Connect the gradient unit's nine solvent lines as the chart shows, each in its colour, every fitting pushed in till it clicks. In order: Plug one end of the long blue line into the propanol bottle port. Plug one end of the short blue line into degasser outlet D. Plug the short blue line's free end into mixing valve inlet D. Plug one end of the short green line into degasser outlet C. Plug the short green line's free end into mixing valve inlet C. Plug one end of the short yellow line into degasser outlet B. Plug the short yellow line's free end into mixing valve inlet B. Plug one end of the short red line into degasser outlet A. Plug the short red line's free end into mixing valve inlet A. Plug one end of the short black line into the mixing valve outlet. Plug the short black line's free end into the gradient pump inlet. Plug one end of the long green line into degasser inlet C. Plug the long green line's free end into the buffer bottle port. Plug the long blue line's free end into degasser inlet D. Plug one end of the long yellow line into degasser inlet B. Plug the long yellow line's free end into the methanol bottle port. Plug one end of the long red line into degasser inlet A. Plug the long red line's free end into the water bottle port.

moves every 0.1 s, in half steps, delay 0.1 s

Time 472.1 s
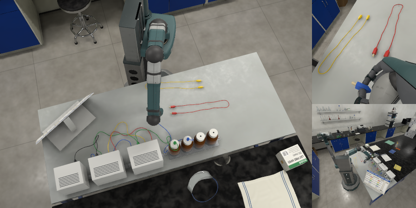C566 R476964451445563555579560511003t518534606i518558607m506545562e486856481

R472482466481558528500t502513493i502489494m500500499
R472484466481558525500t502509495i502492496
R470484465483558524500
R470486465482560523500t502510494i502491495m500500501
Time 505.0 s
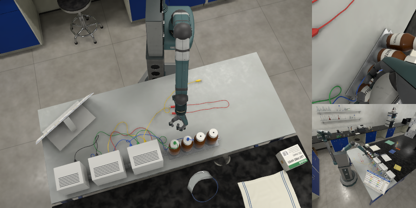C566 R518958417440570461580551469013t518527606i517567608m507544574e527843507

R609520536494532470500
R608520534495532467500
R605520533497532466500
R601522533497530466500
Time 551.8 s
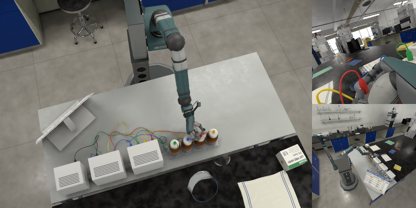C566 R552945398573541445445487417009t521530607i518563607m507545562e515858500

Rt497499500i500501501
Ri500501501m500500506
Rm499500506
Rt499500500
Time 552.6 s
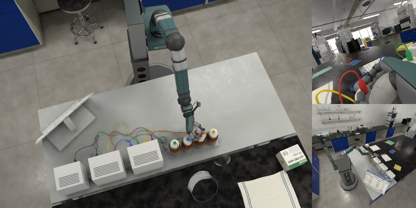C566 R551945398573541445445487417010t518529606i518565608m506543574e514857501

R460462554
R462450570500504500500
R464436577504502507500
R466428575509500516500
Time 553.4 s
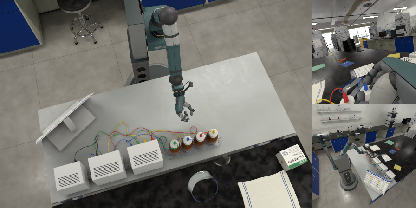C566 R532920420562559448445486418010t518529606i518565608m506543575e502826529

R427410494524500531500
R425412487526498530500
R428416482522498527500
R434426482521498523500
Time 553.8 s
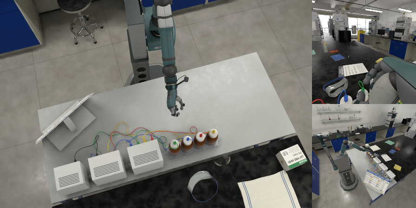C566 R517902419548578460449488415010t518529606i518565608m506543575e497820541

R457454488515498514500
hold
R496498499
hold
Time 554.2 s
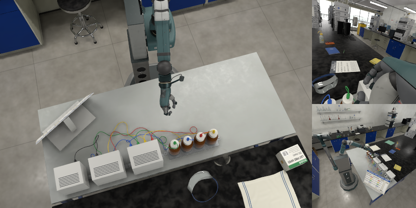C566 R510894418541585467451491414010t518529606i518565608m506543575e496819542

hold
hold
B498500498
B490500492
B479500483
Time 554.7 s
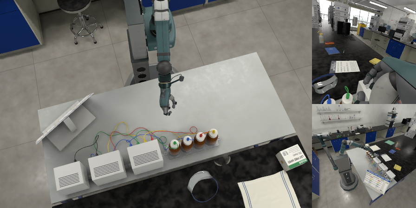C566 R509894418541585467450491414010t518529606i518565608m506543575e496819542

B467501474
R494500500 B457501466
R497500499 B449502459
B442502453
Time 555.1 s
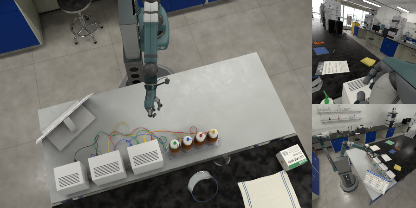C566 R485894415538585464444490418010t518529606i518565608m506543575e481819540

B436503447
B432503444
B430504441
B431503442
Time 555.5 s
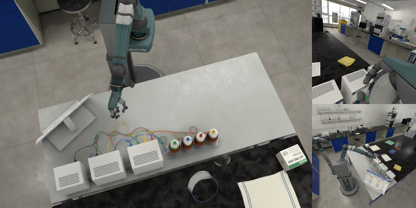C566 R435894414532585459432491427010t518529606i518565608m506543575e451819538

R498500501 B434503444
B438503448
R501498502 B444503452
B452502460
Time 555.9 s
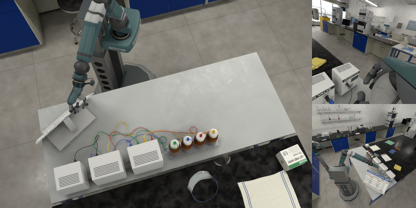C566 R377894423524585454420491441010t518529606i518565608m506543575e412819543

B461501468
R504500499 B471501477
B483501485
R504500499
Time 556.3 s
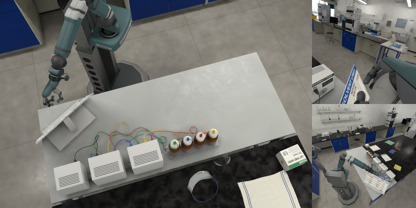C566 R351894430521585452416491447010t518529606i518565608m506543575e399819546

hold
hold
hold
hold
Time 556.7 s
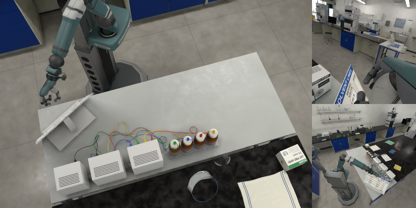C566 R349894431520585452415491448010t518529606i518565608m506543575e397819547

hold
hold
hold
R486532514507500501500t500505500i500495500
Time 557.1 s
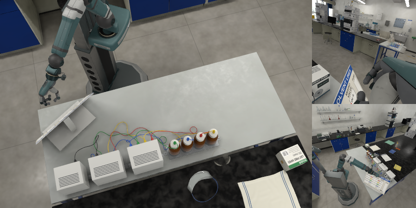C566 R349894431520585452415491448010t518529606i518565608m506543575e397819547

R470564527514500503500
R461584534518498504500i501495500
R459586535518498504500t500502500i501495500
R461588537520498503500i501495500
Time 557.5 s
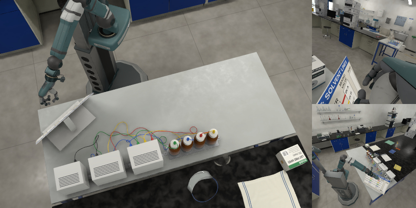C566 R343908437519590460416494446003t518534606i518560608m506543575e393822543

R461588537520498503500t500502500i500495500
R461590537518496501500t500503500i500495500
R462590535518496501500t500503500i500495500
R463592534518496501500t500503500
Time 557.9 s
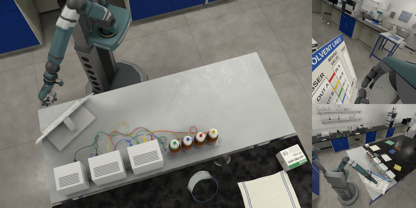C566 R336924444518594472417499445000t518536607i519554608m506543575e388825538

R465592533518496501500t500503500
R465594533517494500500t500504500i500499499
R469594531517494500500t500505500
R472596528518492499500t500501499i500498499m500500499
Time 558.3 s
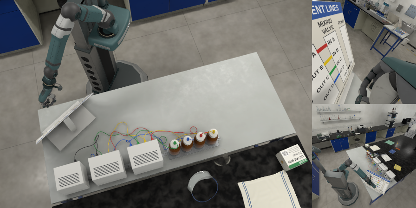C566 R328946452519597487419508442000t518539607i519552608m506543575e377835529

R477598523517492497500t500501498i501497498m500500497
R487600516516490499500
R497594508513488499500m500500497
R508580500508490500500m500500497
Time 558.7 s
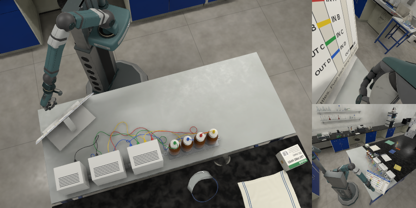C566 R325964456521598498423515439000t517540606i520551608m506543572e371843524

R516562496503492500500m500500497
R511536494
hold
Rm500500499
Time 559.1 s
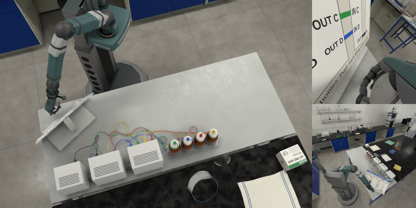C566 R327978456521598504426518435000t517540606i520551608m506544569e368851518

hold
R503502500
R503518497501500499500
R504534493
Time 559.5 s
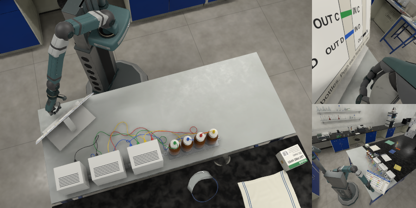C566 R327978455521598503426518435000t517540606i520551608m506544568e368852518

R508536491500498500500
R514530491500496500500
R517516491500496500500
R517506491500496500500
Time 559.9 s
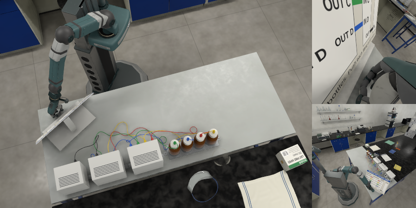C566 R329985454521598505428519434000t517540606i520551608m506544568e367856515

R518500490500496500500
R523498489500496500500
R528498486500494500500
R532500484500494500500t501504498i501496498
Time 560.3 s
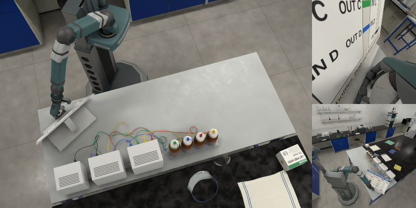C566 R334985451521598505430519431000t517540606i520551608m506544568e369857513

R532500484500494500500t501506498i501494497m500501498
R531498486500494500500m500500497
R530498484500492500500m500500497
R531500483500492500500t501505497m500500497
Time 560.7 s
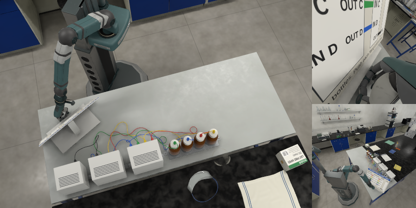C566 R340985449521598506433519429000t518540606i521551608m506544566e371856512

R532500484500492500500m500501498
R532500484500494500500m500501498
R532500484500494500500t500503498i499496497m500501498
R532500484500494500500t500501499i499499499m500500501
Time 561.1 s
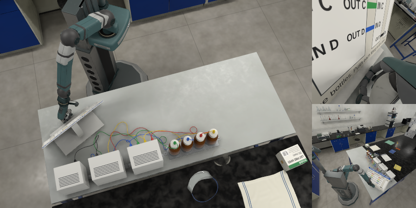C566 R347985445521598507437519425000t518540606i520551608m506545563e375856509

R531500486500492500500t500501499m500499503
R531500486500492500500m500499504
R527500487500494500500
R521500490500496500500m500500502
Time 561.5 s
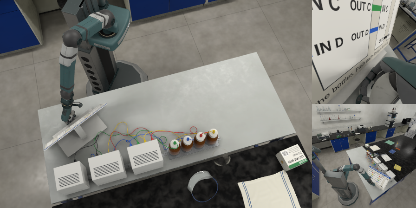C566 R352985443520598508440519422000t517540606i519551608m506544566e378856508

R513500493m500500502
hold
hold
hold
R493494510500502500500
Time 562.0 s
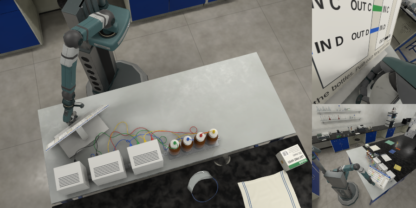C566 R354985442520598508441519422000t517540606i519551608m506544568e379856507

R483488523500504500500
R477474528500506500500
R476462530500506500500t500501499
R475450528500506500500t500495502i500506501m500500502
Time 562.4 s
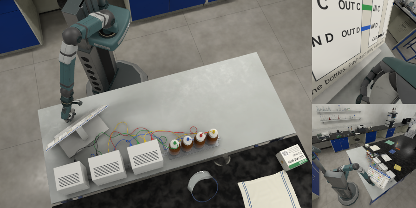C566 R351981446520598507438519424000t517540606i519551608m506544568e378853510

R475442528500506500500t497483503i497519502m500499503
R477432526500506500500t497479502i497522501m500499504
R482424521500506500500t498481501i497521500m500500505
R487416516t500489500
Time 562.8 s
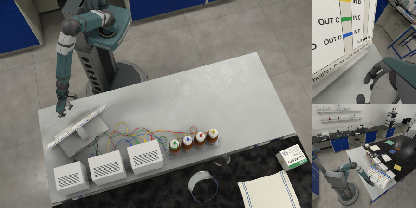C566 R346967452520598506434518427024t515519609i516574609m506543572e379841520

R490412513501502499500
R493412507501502499500
R496414504
R499416501
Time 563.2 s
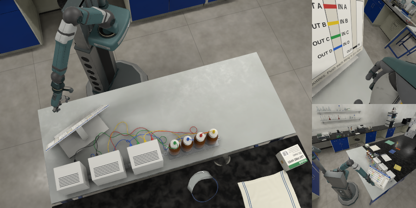C566 R344948454521598506433518428032t515515609i516580609m506543574e383832529

R500422500
R500450500
hold
hold
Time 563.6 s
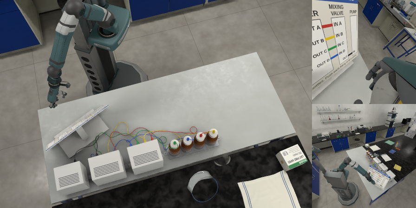C566 R344938454521598506433519428032t515515609i516580609m506543574e386828534

hold
hold
R500500500
hold
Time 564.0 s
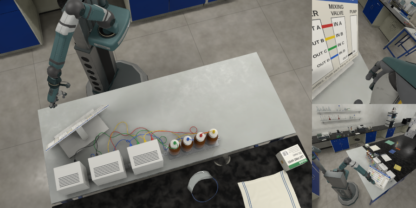C566 R344938454521598506433519428032t515515609i516580609m506543574e386828534

hold
hold
hold
hold
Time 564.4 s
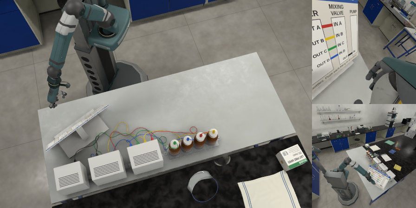C566 R344938454521598506433519428032t515515609i516580609m506543574e386828534

done
